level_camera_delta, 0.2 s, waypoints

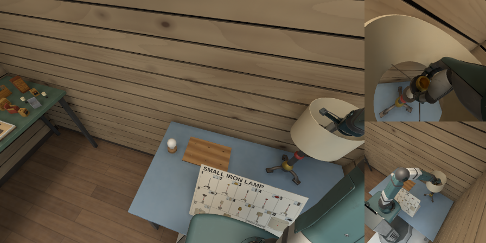R 589 592 412, -13 98 12, 84 4 53, 47, tips 16 15 124, 24 76 125, 6 76 126. Base. Camera 1693, 0 78 63, 100 0 0

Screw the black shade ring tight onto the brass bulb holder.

R499500501492485494486t500519497i499491499m500490498 B500500500
